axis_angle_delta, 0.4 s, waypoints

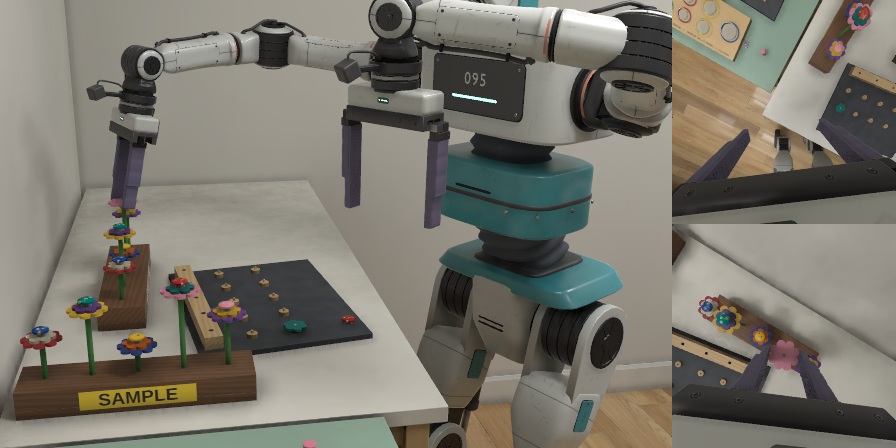R 573 -492 170, 21 -2 -98, -9 -100 0, 52. L 460 138 281, 0 0 -100, 17 -99 0, 128. Camera 1198 937 602, -60 -74 -30, -78 62 1

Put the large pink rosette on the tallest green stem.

right position: 0.0 0.0 -0.2; gripper: 6.3
left position: 0.0 0.0 0.0
